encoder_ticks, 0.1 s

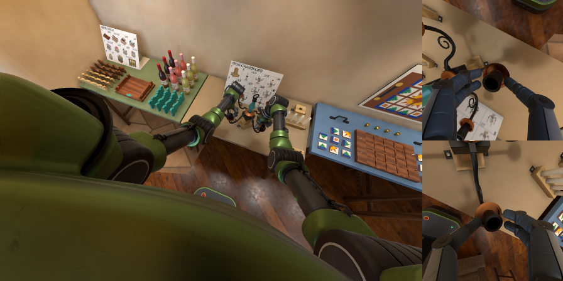R joints -10 37 49 19 -97 59, 668 -113 1011, 20 -22 -95, 63 -72 30, 37, tips 0 -28 146, 12 26 146, -12 27 147. L joints -10 38 48 -20 -97 -60, 671 117 1011, 10 -28 -96, -34 89 -29, 38, tips 0 28 145, 12 -27 147, -12 -27 146. Torso joints 844. Base. Camera 93 23 1827, 39 16 -91, 38 -92 0
1930,2468,2606,2270,940,2723,37,0,-28,146,12,26,146,-12,27,147,1933,2476,2592,1825,943,1369,38,0,28,145,12,-27,147,-12,-27,146,844,0,0,2048

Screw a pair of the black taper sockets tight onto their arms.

1929,2473,2596,2151,836,2326,37,0,-28,146,12,26,146,-12,27,147,1933,2477,2590,1941,838,1766,39,0,28,145,12,-27,147,-12,-28,146,844,0,0,2048
